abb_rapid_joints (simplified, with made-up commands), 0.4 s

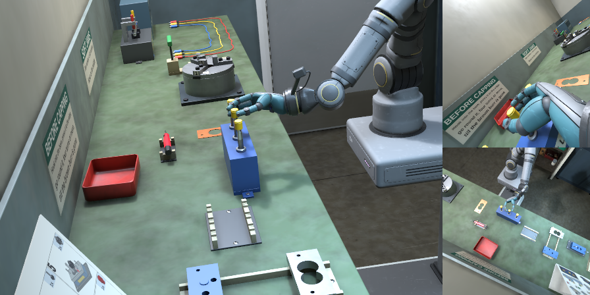R joints 77 -22 115 127 72 -45 60, 505 208 159, 88 46 -8, 45 -89 -7, 26, tips 13 20 104, 18 58 105, 3 59 105. Torso joints 465. Base. Camera 588 1508 685, -3 -90 -42, -99 8 -11
MoveAbsJ [76.5,-22.4,114.9,127.3,71.9,-45.2,60.4], v10, fine, tool0;
g_MoveTo 26.0;
Set_thumb [12.7,20.2,104.2];
Set_index [17.8,58.2,104.6];
Set_middle [3.1,59.3,105.2];
Set_torso [464.9];
Set_base [0.0,0.0,0.0];

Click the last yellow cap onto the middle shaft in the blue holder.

MoveAbsJ [75.5,-19.6,114.0,127.4,72.1,-45.3,56.0], v30, fine, tool0;
g_MoveTo 27.5;
Set_thumb [12.8,19.0,104.0];
Set_index [17.8,59.1,104.5];
Set_middle [3.0,60.1,105.1];
Set_base [0.0,0.1,0.0];
